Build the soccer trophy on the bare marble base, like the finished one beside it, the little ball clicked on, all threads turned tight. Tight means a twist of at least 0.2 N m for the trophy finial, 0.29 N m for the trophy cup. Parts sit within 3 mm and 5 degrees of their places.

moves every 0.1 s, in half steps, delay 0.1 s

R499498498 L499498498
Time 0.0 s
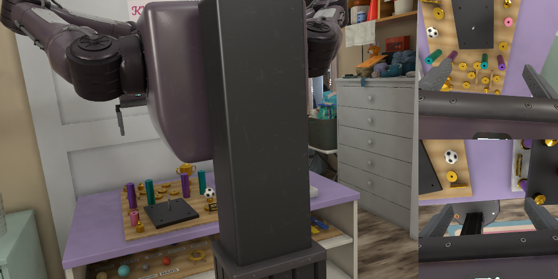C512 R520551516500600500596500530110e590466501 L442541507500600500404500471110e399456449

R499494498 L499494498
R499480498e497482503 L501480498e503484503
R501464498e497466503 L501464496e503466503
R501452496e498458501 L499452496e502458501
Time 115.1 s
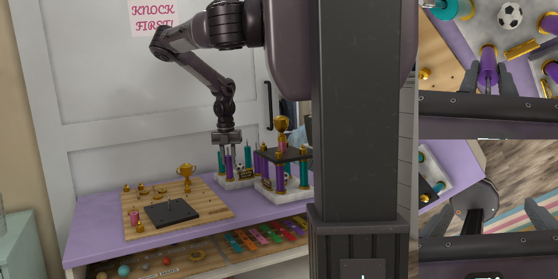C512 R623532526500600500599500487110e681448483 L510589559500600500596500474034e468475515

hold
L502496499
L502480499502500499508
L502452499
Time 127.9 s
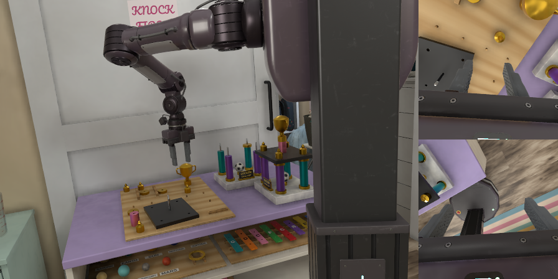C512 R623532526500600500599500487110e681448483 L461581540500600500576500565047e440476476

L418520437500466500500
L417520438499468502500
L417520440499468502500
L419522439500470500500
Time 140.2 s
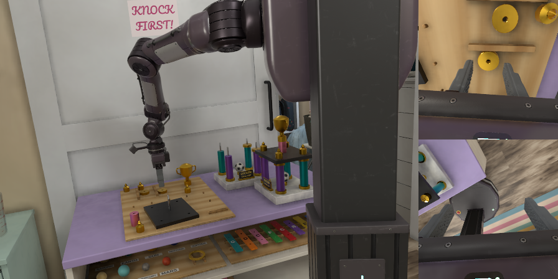C512 R623532526500600500599500487110e681448482 L443603558500600500478501597046e455485501

L501496496
L501498498
L501508498
L501520498
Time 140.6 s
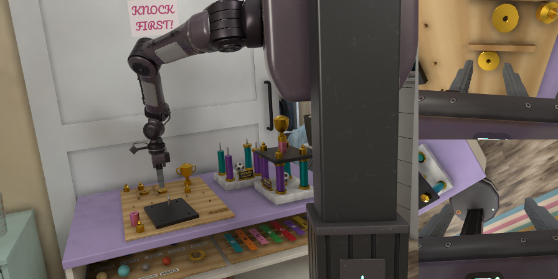C512 R622532525500600500599500487110e681448482 L442604558500600500478500597046e455485501

L501526498
L504524499
L501518498
L501510498
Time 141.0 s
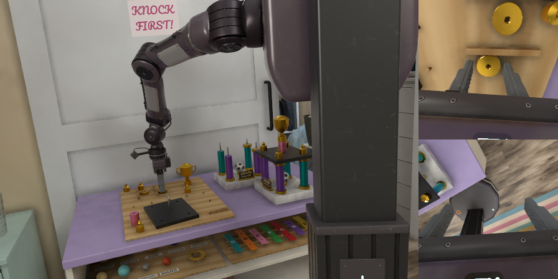C512 R623532526500600500599500487110e681448483 L443610558500600500478500597046e457489503

L501504498
hold
hold
L501496498501500502483
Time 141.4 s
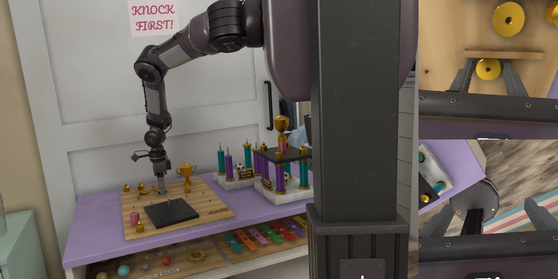C512 R623532526500600500599500487110e681448482 L443611558500600500478500597046e458490503

hold
hold
hold
hold
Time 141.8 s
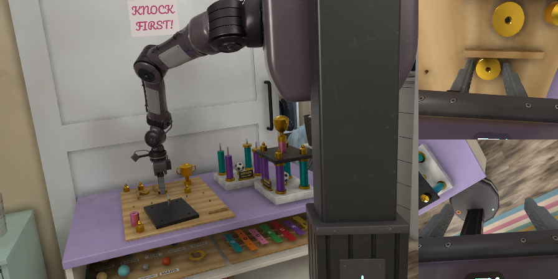C512 R623532526500600500599500487110e681448482 L442611558500600500478500597037e458490503

hold
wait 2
L503468497
L510438497
L529422498
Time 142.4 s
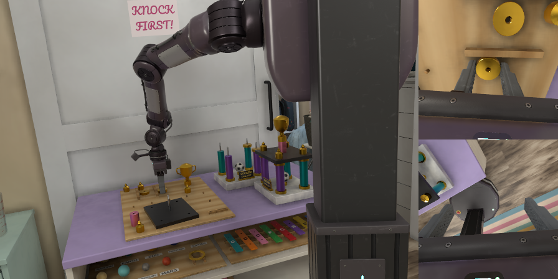C512 R622532526500600500599500487110e681448483 L443606558499600500478500597037e454485501

L551420498
L572428499
L585442499
L589450500
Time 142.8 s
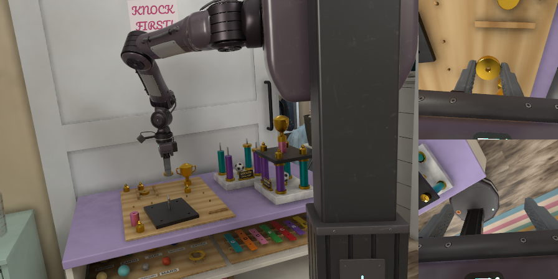C512 R623532525500600500599500487110e681448482 L455590559499600500478499597037e450478496

L591452500
L591450500e511482518
L591450500e515482525
L589452498500498500500e520482526
